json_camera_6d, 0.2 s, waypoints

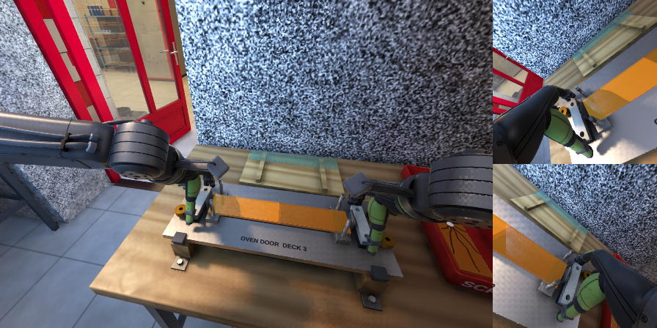R 240 120 411, 0 80 60, 18 -59 79, 96, tips 15 -12 123, 24 106 124, 6 106 125, -10 40 66, -22 39 59. L -107 82 465, 0 81 59, -20 58 -79, 96, tips 15 13 123, 24 -105 124, 6 -107 125, -10 -40 66, -22 -39 59. Base. Camera 429, 0 -80 -59
{"right": {"position": [0.240, 0.120, 0.411], "rotation": [-0.984, -0.109, 0.139, 0.177, -0.591, 0.787], "gripper": 0.096, "thumb": [0.015, -0.012, 0.123], "index": [0.024, 0.106, 0.124], "middle": [0.006, 0.106, 0.125], "ring": [-0.010, 0.040, 0.066], "little": [-0.022, 0.039, 0.059]}, "left": {"position": [-0.107, 0.082, 0.465], "rotation": [0.980, 0.120, -0.161, -0.201, 0.576, -0.793], "gripper": 0.096, "thumb": [0.015, 0.013, 0.123], "index": [0.024, -0.105, 0.124], "middle": [0.006, -0.107, 0.125], "ring": [-0.010, -0.040, 0.066], "little": [-0.022, -0.039, 0.059]}, "base": [0.000, 0.000, 0.000]}

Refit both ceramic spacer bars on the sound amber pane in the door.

{"right": {"position": [0.240, 0.120, 0.411], "rotation": [-0.984, -0.109, 0.138, 0.176, -0.601, 0.779], "gripper": 0.074, "thumb": [0.015, -0.001, 0.125], "index": [0.023, 0.091, 0.126], "middle": [0.006, 0.094, 0.125], "ring": [-0.010, 0.040, 0.066], "little": [-0.021, 0.039, 0.059]}, "left": {"position": [-0.107, 0.082, 0.465], "rotation": [0.982, 0.112, -0.150, -0.188, 0.577, -0.795], "gripper": 0.074, "thumb": [0.015, 0.001, 0.125], "index": [0.024, -0.092, 0.125], "middle": [0.006, -0.093, 0.125], "ring": [-0.010, -0.040, 0.066], "little": [-0.021, -0.039, 0.059]}, "base": [0.000, 0.000, 0.000]}
